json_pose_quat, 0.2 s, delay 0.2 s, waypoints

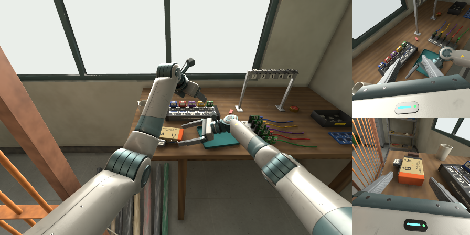R 818 -136 37, 27 87 -41, 96 -30 0, 128. L 841 -203 254, 51 -54 -66, -76 -65 -5, 75. Camera 144 -14 655, 80 -10 -59, -13 -99 0
{"right": {"position": [0.818, -0.136, 0.037], "rotation": [0.322, -0.675, -0.499, -0.438], "gripper": 0.128}, "left": {"position": [0.841, -0.203, 0.254], "rotation": [0.149, 0.824, -0.392, 0.381], "gripper": 0.075}}

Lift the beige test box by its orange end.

{"right": {"position": [0.821, -0.128, 0.031], "rotation": [0.322, -0.678, -0.497, -0.435]}, "left": {"rotation": [0.149, 0.824, -0.390, 0.383]}}
